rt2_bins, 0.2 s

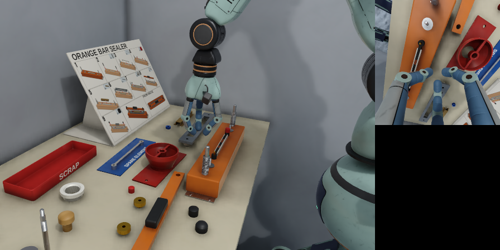R 372 42 106, 0 1 -100, 100 3 0, 22, tips 0 -19 147, 16 9 146, -16 10 147. Base. Camera 51 748 437, 42 -82 -38, -88 -48 7

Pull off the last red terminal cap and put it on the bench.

0 117 93 130 127 129 101 216 128 128 128 128 128 128 128 128 128 128 128 128
